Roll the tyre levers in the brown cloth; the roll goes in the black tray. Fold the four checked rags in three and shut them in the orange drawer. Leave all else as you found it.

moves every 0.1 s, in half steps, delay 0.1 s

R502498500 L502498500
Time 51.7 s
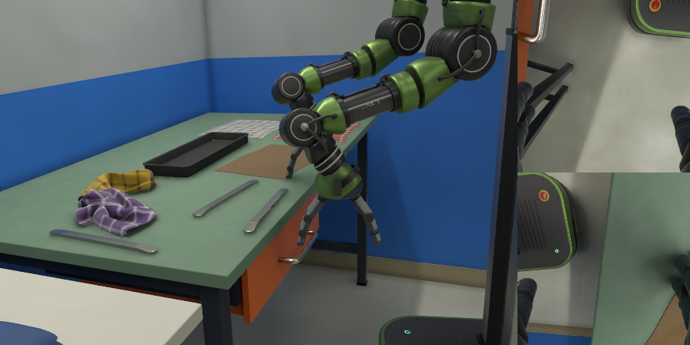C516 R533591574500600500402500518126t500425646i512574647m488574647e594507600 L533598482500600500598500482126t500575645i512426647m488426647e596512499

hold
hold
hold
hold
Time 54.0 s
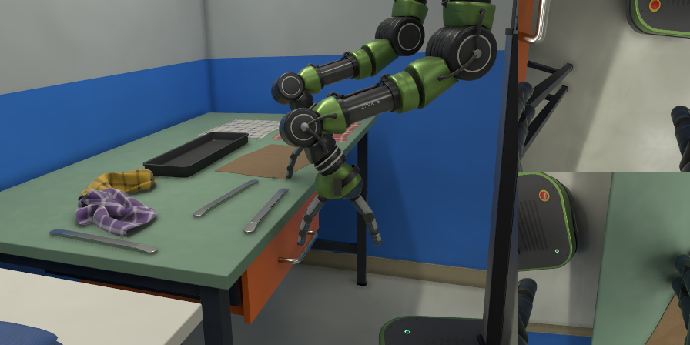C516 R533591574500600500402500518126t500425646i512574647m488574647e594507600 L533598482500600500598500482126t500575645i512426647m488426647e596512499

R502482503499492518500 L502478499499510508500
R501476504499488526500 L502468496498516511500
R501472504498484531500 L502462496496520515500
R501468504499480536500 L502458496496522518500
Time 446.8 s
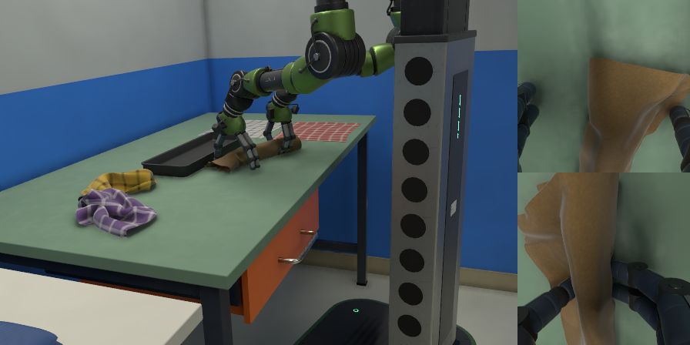C516 R512590642500600500572500430022t500473644i512512646m488512646e608513632 L477590607504600497419505559122t500571646i512431647m488432647e540512532

L502488499t500489499i500510499m500510499
L502486499t500489500i500511500m500511500
L502484499t500487500i500512500m500512500
L500482500t500487500i500512500m500512500
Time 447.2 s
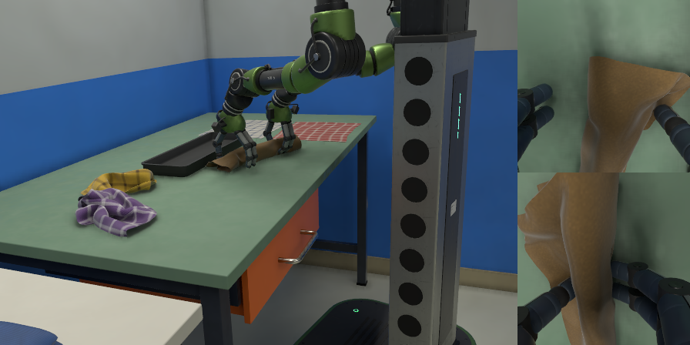C516 R512590642500600500572500430022t500473644i512512646m488512646e608513632 L477589607504600497419505559093t500556645i512446647m488446646e540512532

L500482500t500488500i500512500m500512500
L502484499t500488500i500512500m500512500
L503484500t500488500i500512500m500512500
L504484502503502500500t500497500i500502500m500502500
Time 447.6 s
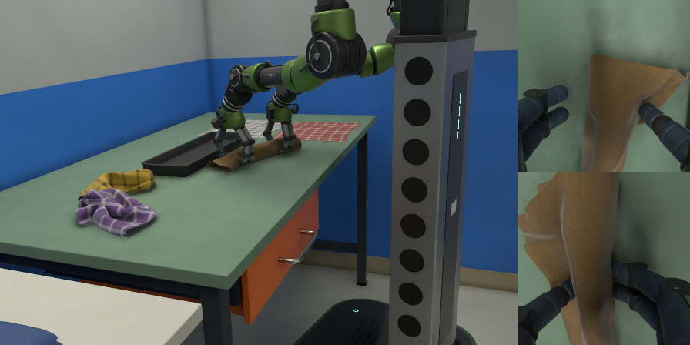C516 R512590642500600500572500430022t500473644i512512646m488512646e608513632 L477586607504600496419506559063t500541645i512460647m488461647e540512531

L504484505t500488498i500509499m500509499
L505484504501504502500t500498500i500501500m500501500
L506486505501504502500t500489498i500509499m500509499
L506486505502504503500t500501501i500502500m500501500
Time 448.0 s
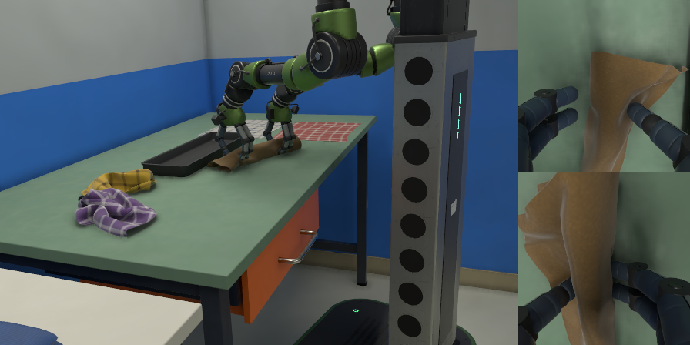C516 R512590642500600500572500430022t500473644i512512646m488512646e608513632 L477584607504600497420505560045t500530645i512468646m488469646e541512531

L506490505502504503500t500493499i500506499m500506499
L508492507502506503500t500504501i500499500m500499500
L508494507m500498501
L509494508503506500500
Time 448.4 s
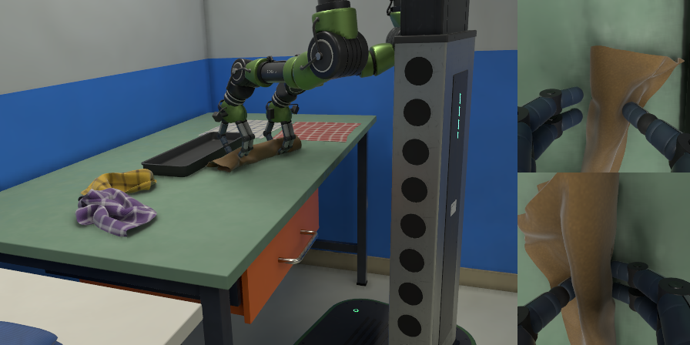C516 R512590642500600500572500430022t500473644i512512646m488512646e608513632 L478582608502600498421503562037t500527645i512473646m488473646e541512530

L509494508503506500500
L509494508
L509496508501504502500
L509498508501506502500
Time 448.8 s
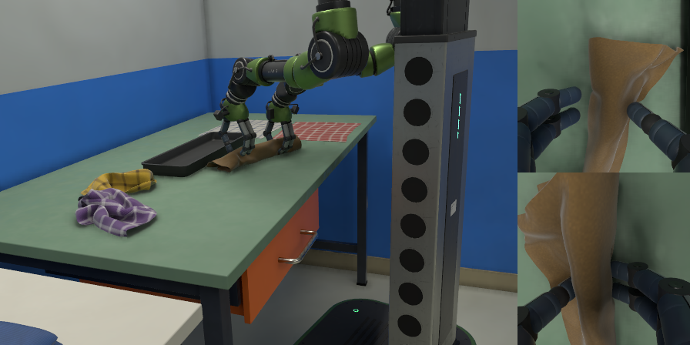C516 R512590642500600500572500430022t500473644i512512646m488512646e608513632 L479581610502600499424502564044t500531645i512471646m488470647e541512529

L509498508501506502500
L510500510501506502500
L510500510500506500500
L510500510500506500500
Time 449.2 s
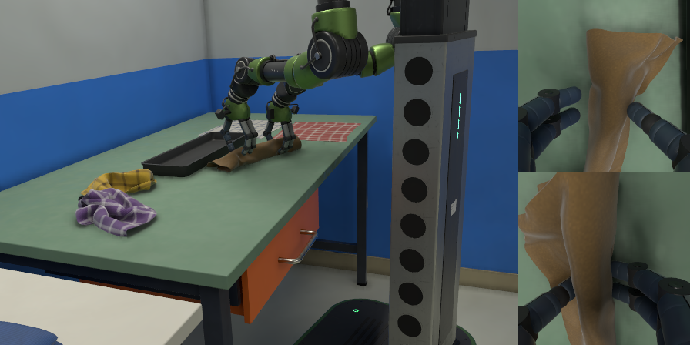C516 R512590642500600500572500430022t500473644i512512646m488512646e608513632 L481581612501600500426501567044t500531645i512471646m488470647e541512529

L509500508
L509500508500504500500
hold
L505498504
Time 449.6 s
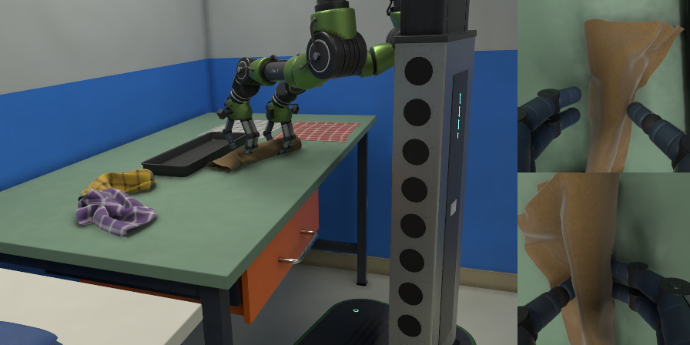C516 R512590642500600500572500430022t500473644i512512646m488512646e608513632 L482581613501600500427501569044t500531645i512471646m488470647e540512529

L504498502500502500500
hold
hold
hold
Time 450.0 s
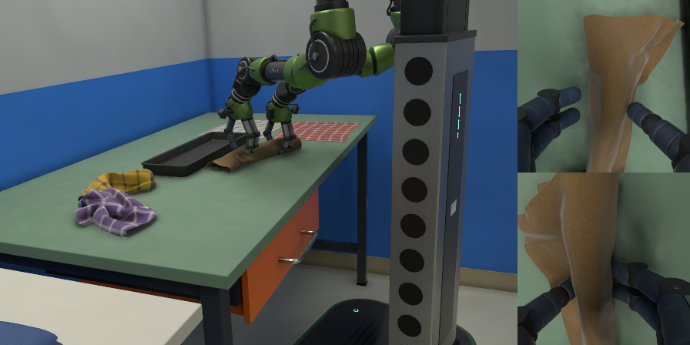C516 R512590642500600500572500430022t500473644i512512646m488512646e608513632 L483581614501600500428501570044t500531645i512471646m488470647e540512529

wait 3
L502500499
L502502499
L502504499
L502508499501500502500
L500510500
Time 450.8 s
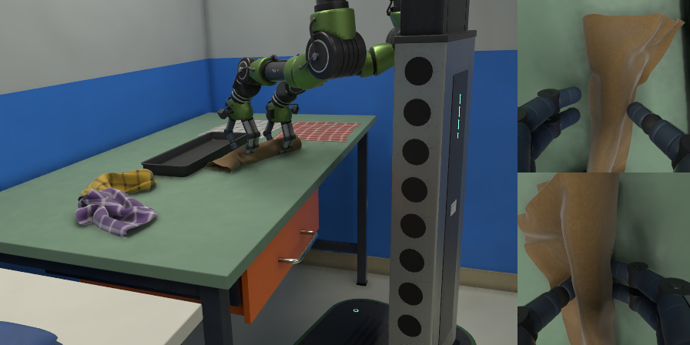C516 R512590642500600500572500430022t500473644i512512646m488512646e608513632 L483581614501600500428501570044t500531645i512471646m488470647e540512529

L502514499
L502514499
L502514499
L500514500
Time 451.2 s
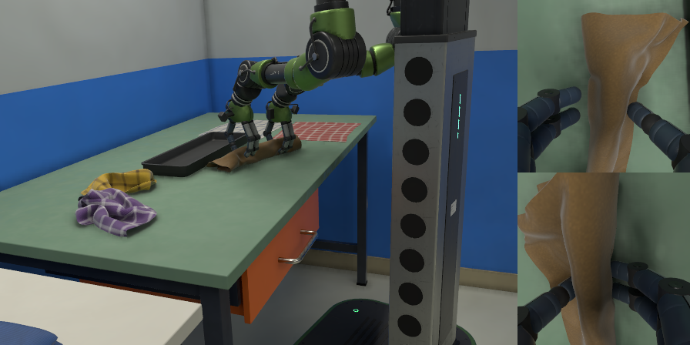C516 R512590642500600500572500430022t500473644i512512646m488512646e608513632 L483583614500600500428500570044t500531645i512471646m488470647e540512529

L500514500
L502514499
L502514499
L502514499
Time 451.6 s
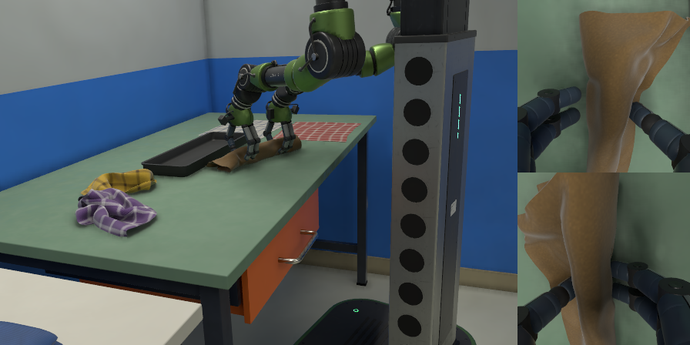C516 R512590642500600500572500430022t500473644i512512646m488512646e608513632 L482586614500600500428500570044t500531645i512471646m488470647e540512530

L502514499
L502514499
L502514499501500502500
L502512499
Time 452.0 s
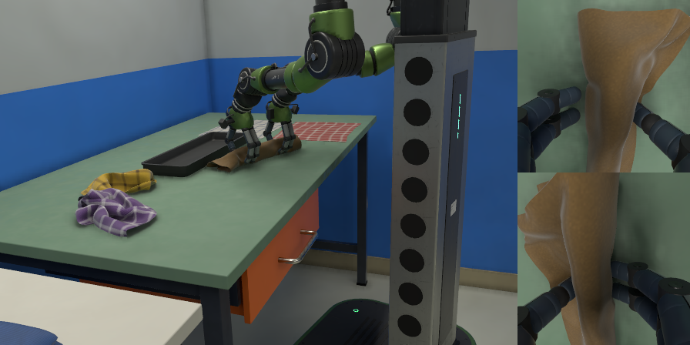C516 R512590642500600500572500430022t500473644i512512646m488512646e608513632 L482589614500600500428500570044t500531645i512471646m488470647e539512530

L502508499
hold
hold
L500500500
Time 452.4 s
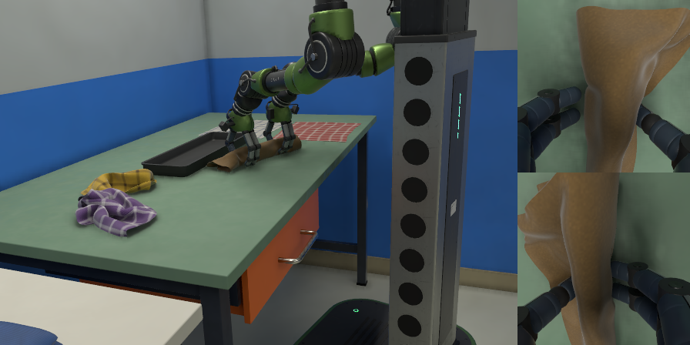C516 R512590642500600500572500430022t500473644i512512646m488512646e608513632 L482590614500600501428499570044t500531645i512471646m488470647e539512530

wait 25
Lt500497500i500502501m500504500
Lt500495500i500504501m500506500
hold
Lt500495500i500505500m500506500
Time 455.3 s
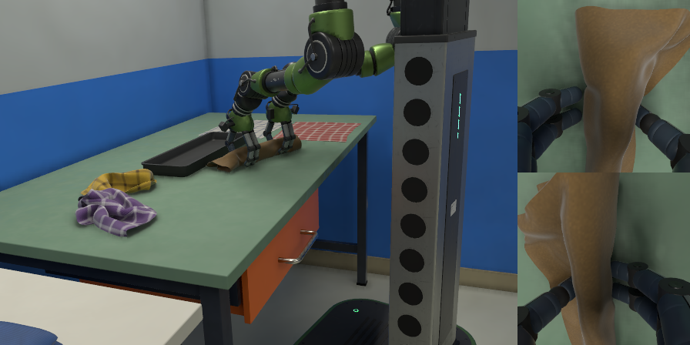C516 R512590642500600500572500430022t500473644i512512646m488512646e608513632 L482590614500600501428499570039t500529645i512472647m488473647e539512531

Lt500495500i500506500m500506500
Lt500495500i500506500m500506500
Lt500495500i500506500m500506500
Lt500495500i500506500m500506500
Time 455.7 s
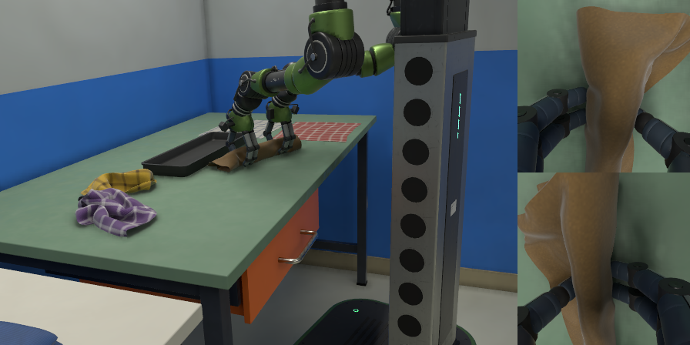C516 R512590642500600500572500430022t500473644i512512646m488512646e608513632 L482590614500600501428499570027t500524646i512478647m488480647e539512531

Lt500495500i500506500m500506500
Lt500494500i500506500m500507500
Lt500499499i500507499m500508499
Li500508499m500506498
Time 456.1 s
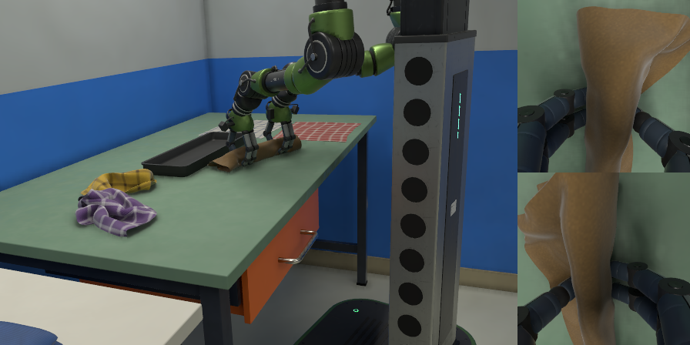C516 R512590642500600500572500430021t500473644i512512646m488512645e608513632 L482590614500600501428499570022t500522647i512483648m488483648e539512531

Li500508499m500504498
Li500508499
Lt500498500i500508499
Lt500497499i500505498m500503499
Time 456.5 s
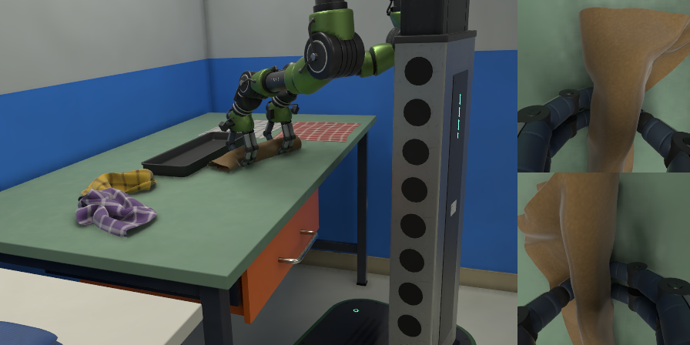C516 R512590642500600500572500430021t500473644i512511646m488511645e608513632 L482590614500600501428499570021t500524646i512487648m488485647e539512530

Lt500493498i500507497m500506498
Rm500496499 Lt500489496i500510495m500509497
Lt500489497
Lt500489497
